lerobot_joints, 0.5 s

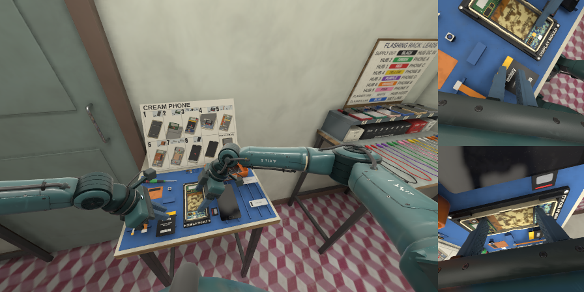R joints 75 32 -90 98 -90 57 -29, 446 -5 24, -1 50 -87, -100 -3 0, 77. L joints 103 52 -124 124 82 -36 4, 395 111 43, 18 -47 -87, -93 -36 1, 17. Torso joints 387. Base. Camera 116 -16 480, 80 -14 -58, -18 -98 0
{"right_j1.pos": 74.8, "right_j2.pos": 31.9, "right_j3.pos": -89.7, "right_j4.pos": 98.2, "right_j5.pos": -89.6, "right_j6.pos": 57.4, "right_j7.pos": -29.4, "right_grip.pos": 70, "left_j1.pos": 103.1, "left_j2.pos": 51.7, "left_j3.pos": -123.6, "left_j4.pos": 124.1, "left_j5.pos": 81.9, "left_j6.pos": -36.3, "left_j7.pos": 3.9, "left_grip.pos": 16, "t1.pos": 387.2, "forward.pos": 0.0, "left.pos": 0.0, "turn_left.pos": 0.0}

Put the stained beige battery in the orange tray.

{"right_j1.pos": 74.7, "right_j2.pos": 31.8, "right_j3.pos": -89.9, "right_j4.pos": 98.2, "right_j5.pos": -90.1, "right_j6.pos": 57.1, "right_j7.pos": -29.2, "right_grip.pos": 70, "left_j1.pos": 97.0, "left_j2.pos": 51.3, "left_j3.pos": -118.7, "left_j4.pos": 119.9, "left_j5.pos": 99.0, "left_j6.pos": -34.8, "left_j7.pos": -27.9, "left_grip.pos": 16, "t1.pos": 387.4, "forward.pos": 0.0, "left.pos": 0.0, "turn_left.pos": 0.0}
